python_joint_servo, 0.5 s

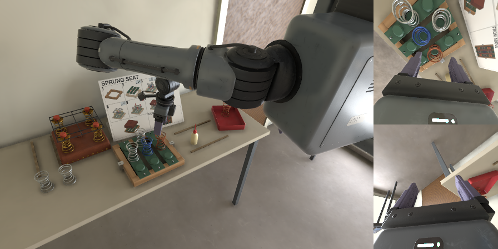R joints -41 8 -16 142 48 -77 -12, 251 -243 109, 35 0 -94, 33 94 12, 94. L joints 93 55 -117 114 -70 -16 25, 417 319 151, 8 12 -99, 84 -55 0, 69. Torso joints 637. Base. Camera -319 528 773, 71 -32 -62, -37 -93 5
right.servo_j([-0.718, 0.146, -0.277, 2.481, 0.836, -1.337, -0.206])
right.gripper.move(0.094)
left.servo_j([1.630, 0.953, -2.051, 1.996, -1.222, -0.279, 0.438])
left.gripper.move(0.069)
torso.move(0.637)
base.move(0.000, 0.000, 0.000)

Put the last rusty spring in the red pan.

right.servo_j([-0.718, 0.147, -0.278, 2.481, 0.837, -1.337, -0.205])
left.servo_j([1.525, 0.917, -2.071, 1.918, -1.125, -0.341, 0.392])
left.gripper.move(0.029)
